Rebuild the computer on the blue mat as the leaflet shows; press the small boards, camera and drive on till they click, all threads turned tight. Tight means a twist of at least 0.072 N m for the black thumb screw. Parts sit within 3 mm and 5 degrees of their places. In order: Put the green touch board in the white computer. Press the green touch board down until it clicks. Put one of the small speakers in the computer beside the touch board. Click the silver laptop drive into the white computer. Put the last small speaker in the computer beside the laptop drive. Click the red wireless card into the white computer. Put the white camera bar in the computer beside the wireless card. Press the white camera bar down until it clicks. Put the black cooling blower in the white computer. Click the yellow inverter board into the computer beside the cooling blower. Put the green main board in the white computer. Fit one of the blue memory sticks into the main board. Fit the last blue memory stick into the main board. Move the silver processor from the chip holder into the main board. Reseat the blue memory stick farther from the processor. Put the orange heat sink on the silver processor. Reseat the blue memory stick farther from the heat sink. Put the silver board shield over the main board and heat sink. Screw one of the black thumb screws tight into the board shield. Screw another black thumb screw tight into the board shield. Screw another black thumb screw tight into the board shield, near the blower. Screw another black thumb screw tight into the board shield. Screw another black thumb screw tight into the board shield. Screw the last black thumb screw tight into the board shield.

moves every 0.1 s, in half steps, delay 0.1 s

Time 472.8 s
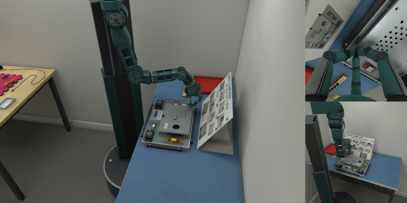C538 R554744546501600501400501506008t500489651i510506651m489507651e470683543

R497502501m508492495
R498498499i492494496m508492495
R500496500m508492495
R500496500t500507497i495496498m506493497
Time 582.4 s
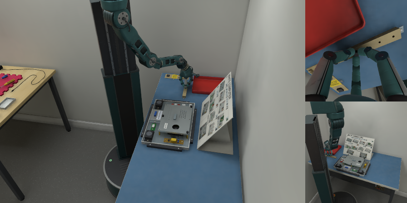C538 R552756615500600500407501464009t500488652i511506652m489506652e488673570

R500480500i491495495
R499464497
R499456487500502500500
R497462469500508500500
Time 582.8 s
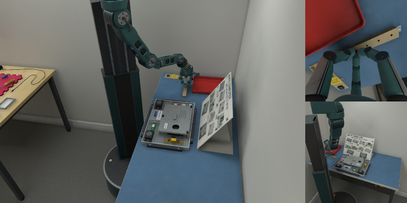C538 R552752615501600500407501464008t500489652i511506651m489506651e487674569

R497470443500514500500
R495478421500520500500
R494480401500526500500
R494482390499530502500
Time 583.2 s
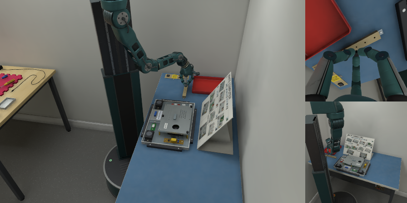C538 R552746605501600501404501473008t500489652i511506651m489506651e481678561

R491484385499530502500
R491486385500530500500
R493486386500530500500
R494488384497530501500
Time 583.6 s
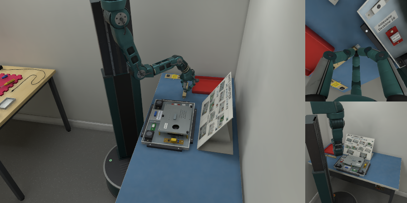C538 R550742582501600501400501494008t500489652i511506651m489506651e473682551

R494488384497530501500
R493490386497530501500
R494490384500530500500
R494490384498530499500
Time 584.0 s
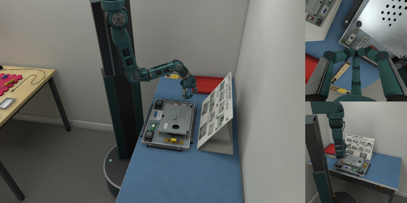C538 R548739558500600501401500515008t500489652i511506651m489506651e467684545

R494492384497530501500
R495496386497530501500
R497500393498528499500
R498502405498524499500
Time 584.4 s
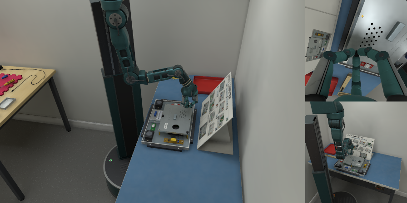C538 R547738534500600501407500536008t500489652i511506651m489506651e465684542

R498510428499518502500
R499518452497512501500
R501518477498506499500
R501512492
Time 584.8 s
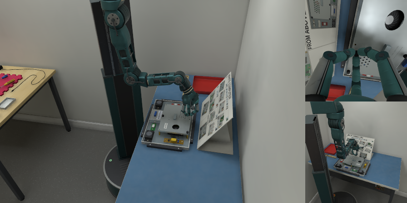C538 R547740519500600501412499548008t500489652i511506651m489506651e467684540

R500506500
R500504500
hold
hold
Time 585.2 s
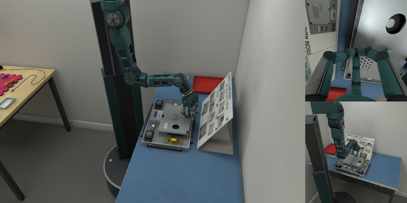C538 R547742518501600501413500549008t500489652i511506651m489506651e467684540

hold
R500506500499502502500
R502510501
R502512501
R500510500
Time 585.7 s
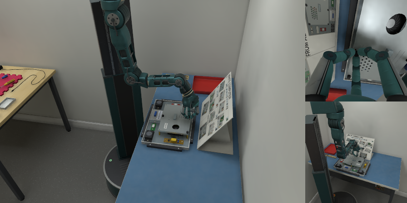C538 R547743518500600500413500550008t500489652i511506651m489506651e467684540

R500508500
R500508500
hold
hold
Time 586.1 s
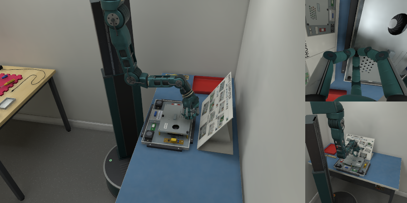C538 R547744518500600500413500550008t500489652i511506651m489506651e467684540

R498502499
R498496499
R500494500
R500494500
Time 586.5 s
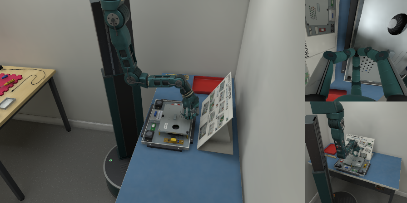C538 R547744518500600500413500550008t500489652i511506651m489506651e467684540

hold
hold
hold
R500502500
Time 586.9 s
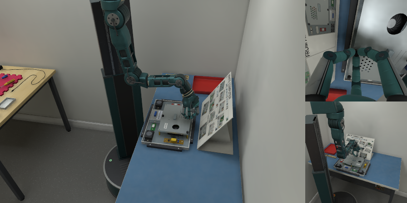C538 R547743518500600500413500550008t500489652i511506651m489506651e467684540

R500506500
R500508500
R500508500
R500508500
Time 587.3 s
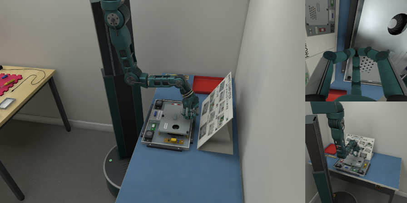C538 R547744518500600500413500550008t500489652i511506651m489506651e467684540

hold
hold
R497502501
R497498501
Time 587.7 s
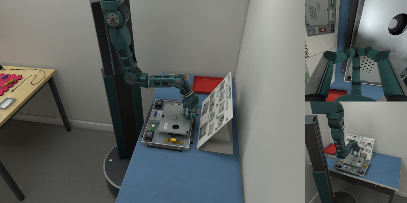C538 R547744518500600500413500550008t500489651i511506651m489506651e467684540

R500496500
R500494500
R500494500
hold
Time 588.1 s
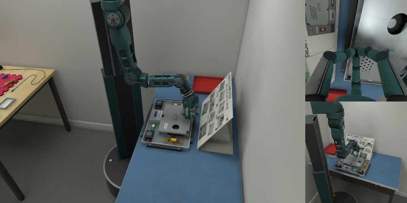C538 R547743518500600500413500550008t500489652i511506651m489506651e467684540

R500500500
R500504500
R500506500
R500506500
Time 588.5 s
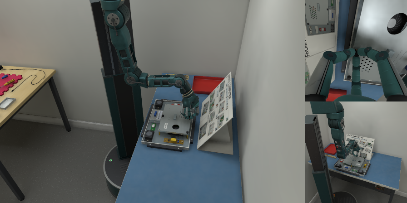C538 R547744518500600500413500550008t500489652i511506651m489506651e467684540

R500506500
R500508500
hold
hold
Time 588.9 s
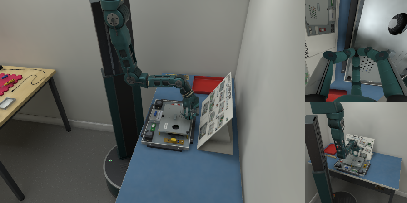C538 R547744518500600500413500550008t500489651i511506651m489506651e467684540

R498502499m508494496
R498498499
R500496500
R500494500
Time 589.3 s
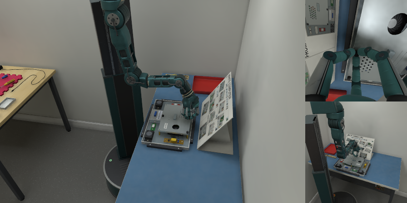C538 R547744518500600500413500550008t500489652i511506651m489507651e467684540

hold
hold
R501502498
hold
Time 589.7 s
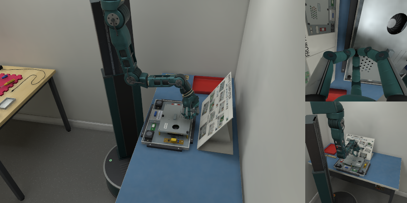C538 R547743518500600500413500550008t500489652i511506651m489506652e467684540

R500504500
R500506500
R500508500
R500508500
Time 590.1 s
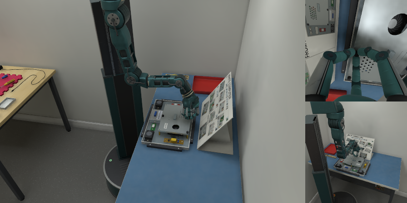C538 R547744518500600500413500550008t500489651i511506651m489506651e467684540

hold
hold
R498504499
R498498499
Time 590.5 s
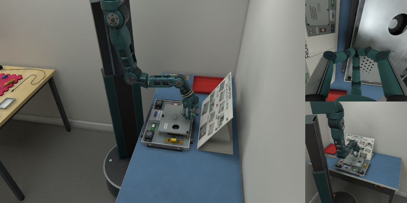C538 R547744518500600500413500550008t500489651i511506651m489506651e468684540

R498496499
R500496500
R500496500
hold
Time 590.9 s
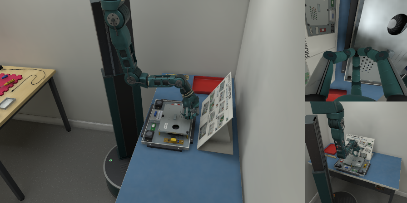C538 R547744518500600500413500550008t500489652i511506651m489506652e467684540

R500500500
R500502500
R500506500
R500508500
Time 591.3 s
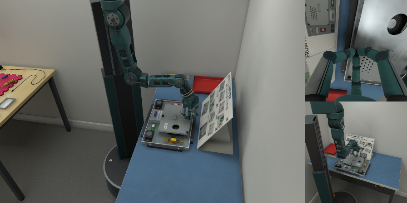C538 R547744518500600500413500550008t500489652i511506651m489506652e467684540

R500508500
R500508500
hold
R498508499
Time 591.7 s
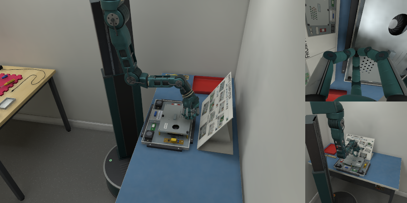C538 R547744518500600500413500550008t500489651i511506651m489506651e468683540

Ri492496496m509494495
hold
hold
R497502501
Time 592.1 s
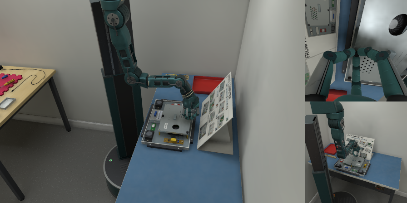C538 R547744518500600500413500550008t500489651i511506651m489506651e468684540

R497498501
R500496500
R500496500
R498496499
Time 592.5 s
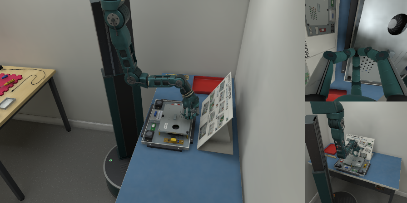C538 R547744518500600500413500550008t500489652i511506651m489506651e467684540

hold
R498500499
R500502500
R500506500
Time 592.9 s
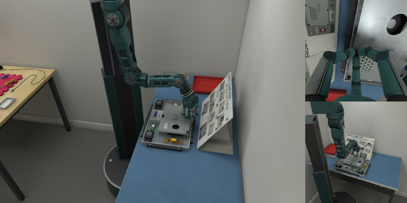C538 R547743518500600500413500550008t500489652i511506651m489506651e467684540

R500508500
R500508500
R497508501
R497510501
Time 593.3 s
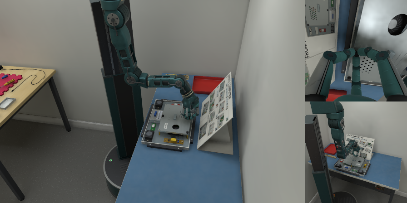C538 R547744518500600500413500550008t500489651i511506651m489506651e467684540

hold
hold
hold
R498504499
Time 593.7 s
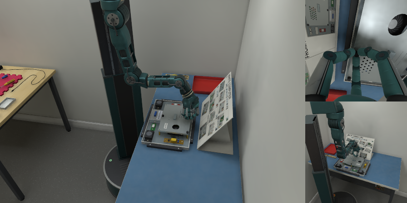C538 R547744518500600500413500550008t500489651i511506651m489506651e467684540

R497498501
R498496499
R500496500
hold
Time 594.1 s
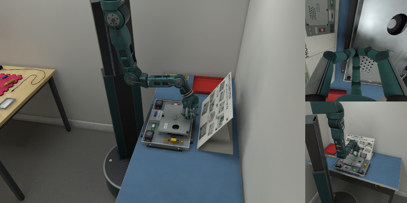C538 R547744518500600500413500550008t500489651i511506651m489506651e467684540

R502498501
R502500501
R502502501
R501506498
